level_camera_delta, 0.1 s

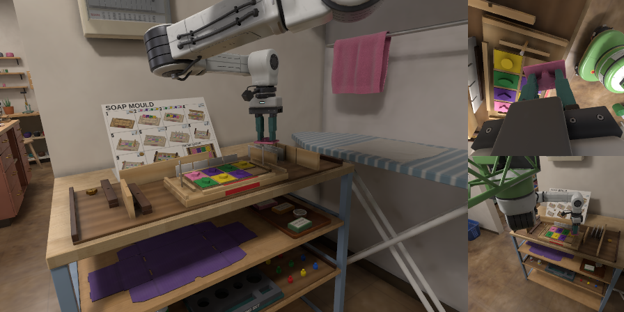R 96 172 857, 1 100 -4, 85 -3 -52, 31. Base. Camera 1162, -1 26 97, 100 5 0

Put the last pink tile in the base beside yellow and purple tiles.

R472531491497540500487 B500500500
